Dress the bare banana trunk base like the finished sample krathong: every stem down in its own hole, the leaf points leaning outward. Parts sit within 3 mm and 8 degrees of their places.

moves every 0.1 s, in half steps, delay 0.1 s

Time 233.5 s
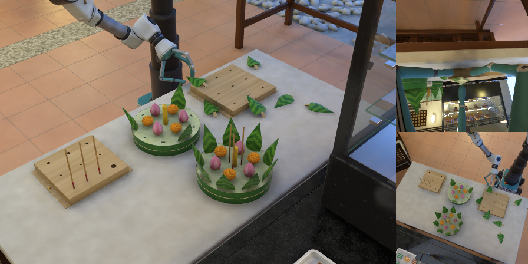C538 R498758655565556448576450542040t500474667i523513667m477513667e387664661

R526500477e516494490
R515498486
hold
R502498501
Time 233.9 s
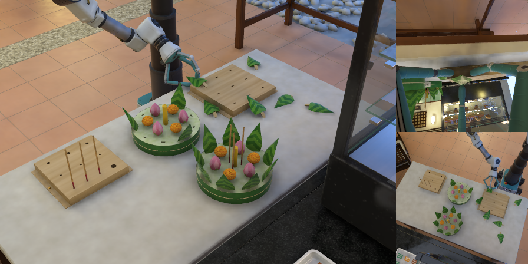C538 R501758652565556449576450542040t500474667i523513667m477513667e390663660

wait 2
Rt500505500i495497500m505497500
Rt500511500i491495500m509495500
Rt500512500i490494500m510494500
Rt500501500i499500500m501500500
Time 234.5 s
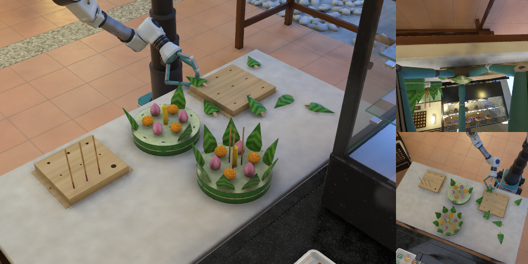C538 R501758652565556449576450542024t500482667i517509667m483510667e390663660

Rt500500498i498499498m503498498
Rt500502497i497499497m505497497
R501494502t500501499i498499499m503498499
R499488504t500501500
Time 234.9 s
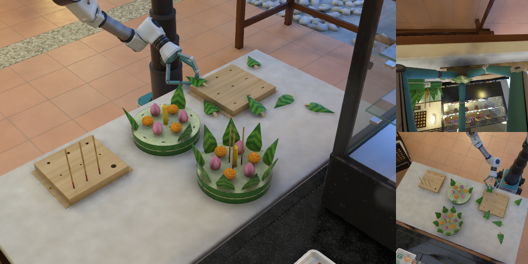C538 R501758652565556449576450542021t500484666i515508666m485509666e390663660

R499482502
R499478502t500503499i497499499m503498499
R501476502m503498499
R501476502i497498499
